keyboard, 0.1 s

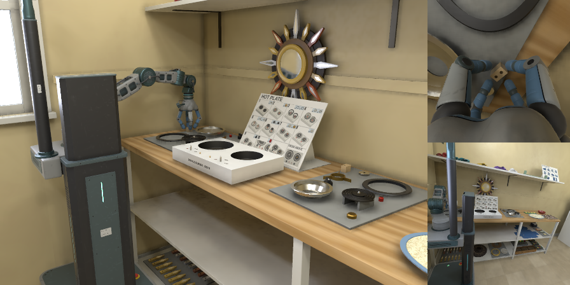R -150 463 2190, 0 100 0, -22 0 97, 44, tips 0 -32 157, 32 0 157, 0 32 157, -32 0 157. Base. Camera 505, 0 25 97, 100 2 0

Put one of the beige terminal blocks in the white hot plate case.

> d1 f1 s1
